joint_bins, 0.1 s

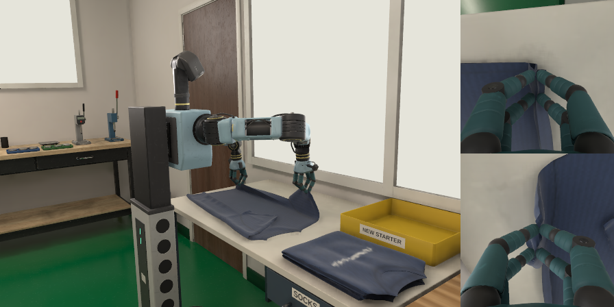R joints 96 56 -110 101 -94 71 53, 499 -265 111, 9 0 -100, -99 12 -9, 0, tips 18 -4 131, 19 10 130, -19 5 128, -19 -11 128. L joints 92 49 -117 96 -96 61 42, 501 243 45, 9 -1 -100, 99 -12 9, 0, tips 19 6 131, 19 -9 131, -19 -10 132, -19 6 132. Torso joints 713. Base. Camera -620 -1364 532, 55 82 -16, 83 -56 -3

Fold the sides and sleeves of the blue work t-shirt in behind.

131 136 129 142 125 131 134 1 128 128 128 128 128 128 128 128 128 128 128 128 130 132 127 135 123 127 133 0 128 128 128 128 128 128 128 128 128 128 128 128 128 128 128 128
